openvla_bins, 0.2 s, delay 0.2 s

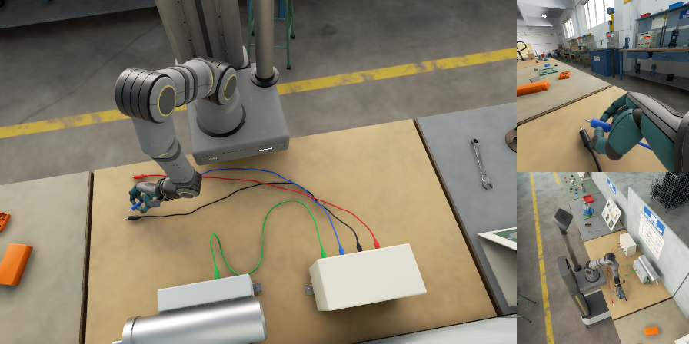R -363 104 936, -53 75 39, -69 -65 32, 3, tips 14 26 90, 15 47 92, 5 37 54. Base. Camera 918, -3 -41 -91

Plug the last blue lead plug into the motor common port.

145 133 102 133 123 112 0 129 129 128 128 127 128 128 128 128 128 128 128
